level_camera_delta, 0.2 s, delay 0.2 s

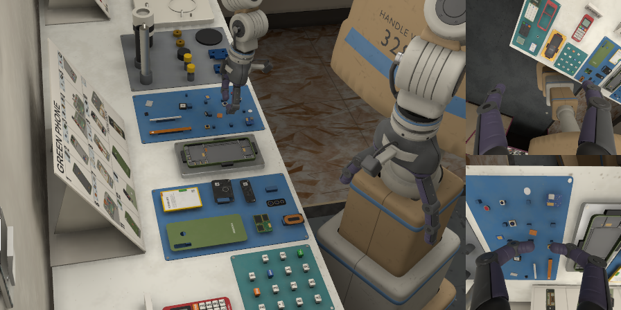R 47 1045 1263, -16 99 -3, 20 0 -98, 22, tips 0 -21 129, 0 18 129. L 260 679 619, 0 100 0, -69 0 72, 126, tips 0 75 146, 0 -74 147. Base. Camera 1096, 4 69 72, 100 -6 0

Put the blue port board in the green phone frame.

R556524497498503509507t500499501i500505502 L500500500 B500500500
